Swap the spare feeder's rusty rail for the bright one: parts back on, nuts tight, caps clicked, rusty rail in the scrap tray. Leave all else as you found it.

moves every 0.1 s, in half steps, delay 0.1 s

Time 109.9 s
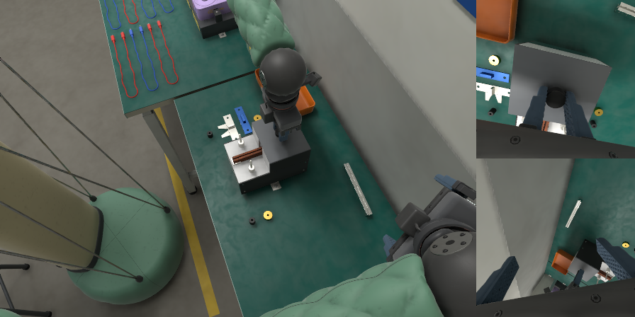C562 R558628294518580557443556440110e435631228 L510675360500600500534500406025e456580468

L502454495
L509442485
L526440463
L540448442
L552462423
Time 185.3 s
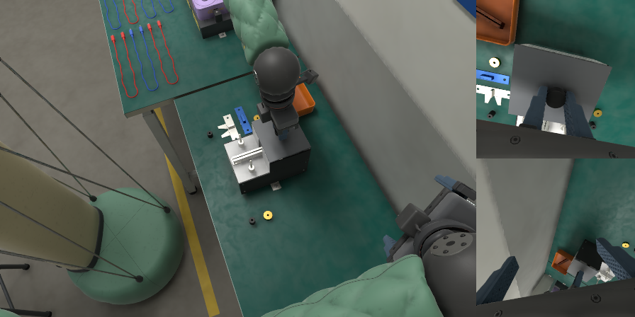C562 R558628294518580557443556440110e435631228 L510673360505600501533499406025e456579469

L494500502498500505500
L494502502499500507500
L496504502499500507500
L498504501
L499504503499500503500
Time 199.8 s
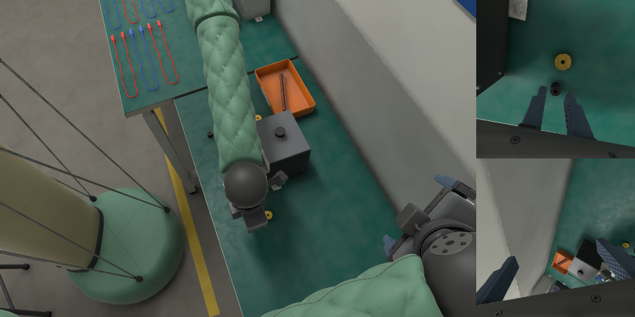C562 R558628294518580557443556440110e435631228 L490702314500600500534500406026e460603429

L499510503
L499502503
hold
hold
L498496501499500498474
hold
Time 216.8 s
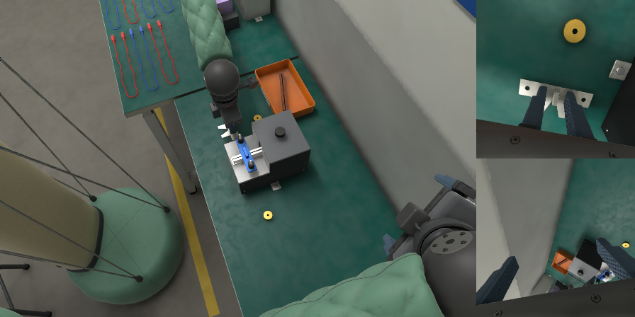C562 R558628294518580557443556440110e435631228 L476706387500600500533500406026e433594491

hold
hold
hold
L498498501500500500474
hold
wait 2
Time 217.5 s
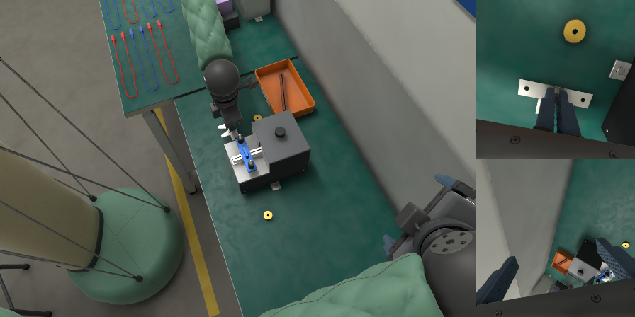C562 R558628294518580557443556440110e435631228 L476707387500600500533500406005e433594491

L497490499e511494491
L497476499
L499454498
L499432498
L501410493
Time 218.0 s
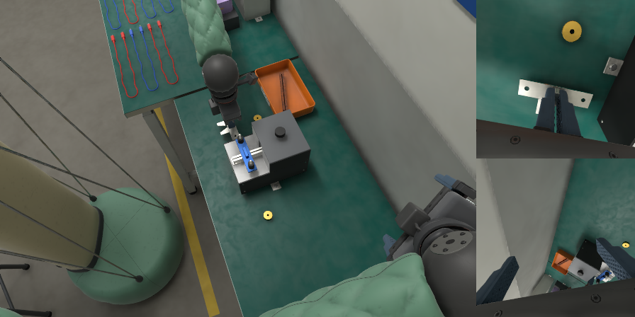C562 R558628294518580557443556440110e435630228 L476701387500600500533500406005e434591492

L505398485
L507394471
L514398457
L520408439
L524428424
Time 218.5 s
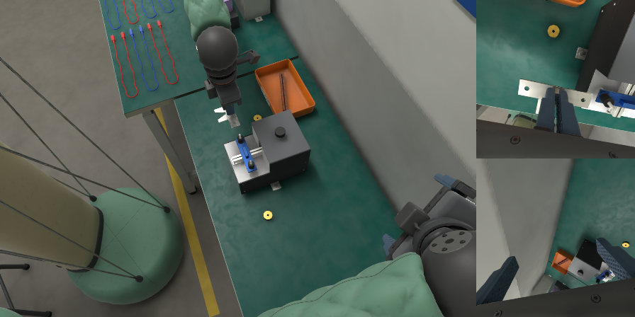C562 R558628294518580557443556440110e435630228 L479675379500600500533500406005e438581493

L529452409e565492422
L534474401
L532498406499498498500
L523518427
L515526453
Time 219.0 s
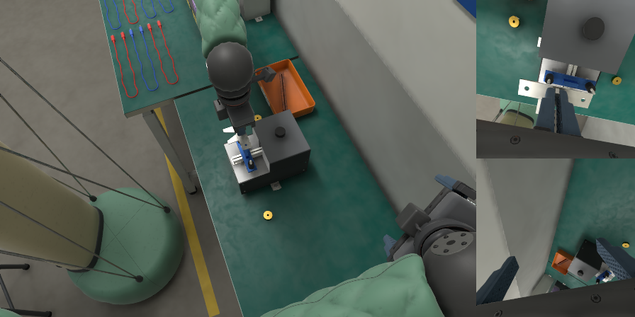C562 R558628294518580557443556440110e435630228 L487668357500600500534500406005e452579476

L505526481
L498520496
L497508503500500500500
hold
L498498501
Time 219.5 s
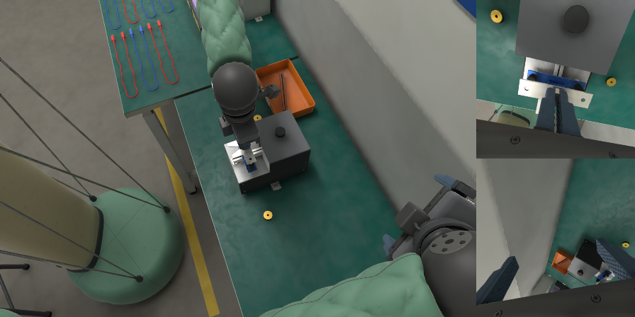C562 R558628294518580557443556440110e435631228 L488673352500600500534500406005e454584469

hold
hold
hold
L497496503
hold
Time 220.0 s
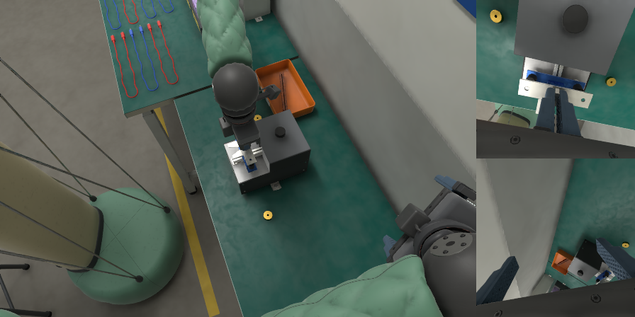C562 R558628293518580557443556440110e435631228 L488674352500600500534500406005e455584469

hold
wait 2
L498500501
L498502501
L496506502
L497508503
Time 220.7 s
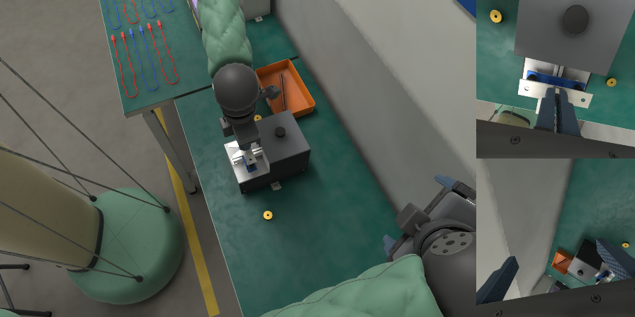C562 R558628294518580557443556440110e435631228 L488674352500600500534500406005e455584469

L497508503
L499508503
L498508501
L498508501
L498508501
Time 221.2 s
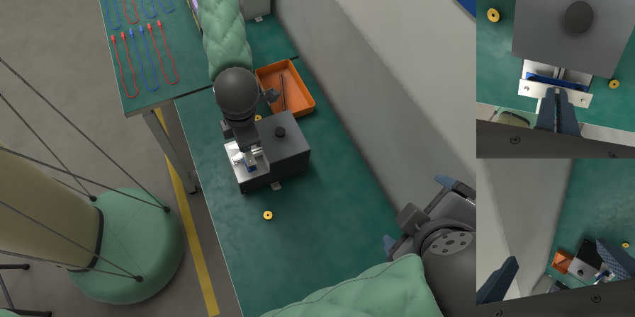C562 R558628294518580557443556440110e435631228 L488677352500600500534500406005e454585468

L499506503
hold
hold
L496500502
hold
L496500502500500500521
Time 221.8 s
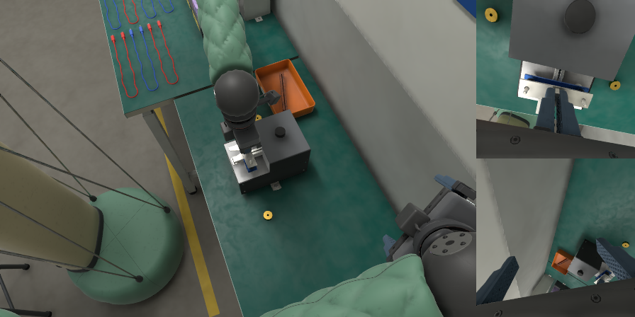C562 R558628294518580557443556440110e435631228 L488679352500600500534500406005e454586468

hold
hold
hold
L498490501
L498478501
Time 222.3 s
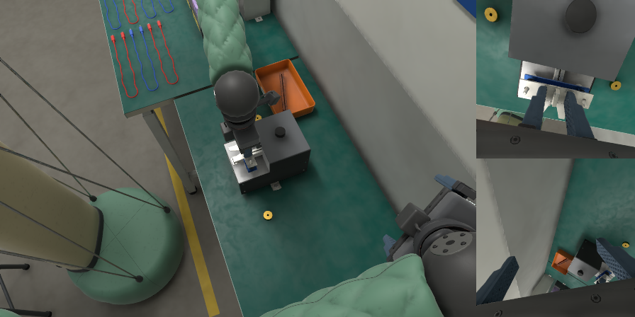C562 R558628294518580557443556440110e435631228 L488679352500600500534500406026e454586468

L498466501
L498460501
L503464488
L510474467
L517492443
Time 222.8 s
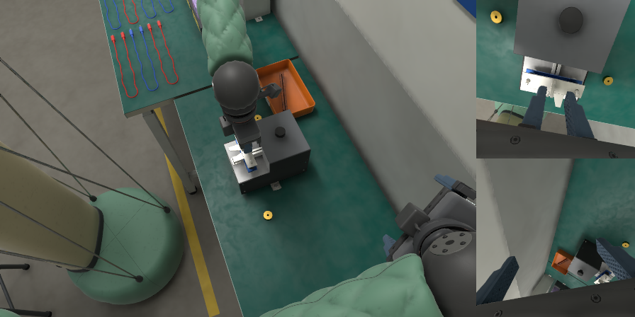C562 R558628294518580557443556440110e435631228 L489671350500600500534500406026e455583468

L526506424
L530522411
L532536411
L528552417
L524564429
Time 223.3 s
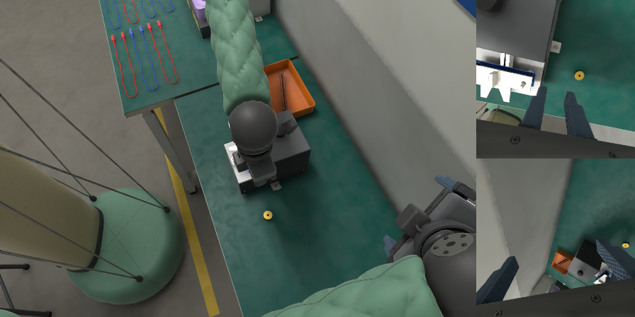C562 R558628293518580557443556440110e435631228 L497677329500600501534501406026e462587449

L518570445
L512576462
L507566480
L499546494
L500524500
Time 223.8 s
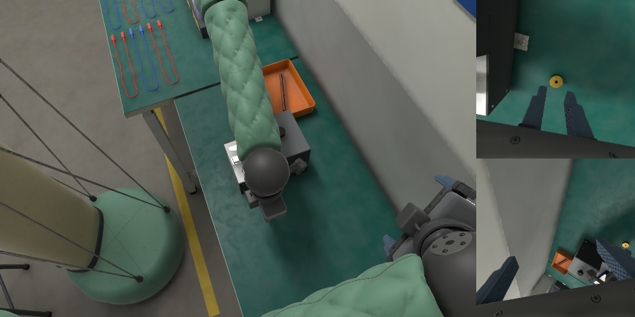C562 R558628294518580557443556440110e435631228 L500695318500600501534501406026e463597432

hold
hold
L496496502
hold
L496502502500502500509
L497512503
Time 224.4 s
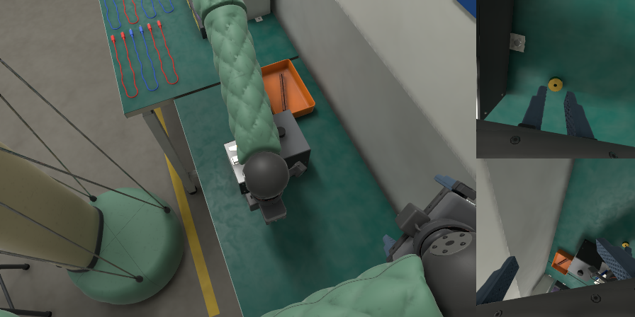C562 R558628294518580557443556440110e435631228 L501697318500600500534500406026e462599431

L497524503
L499536503
L498538501
L496530502
L497518503
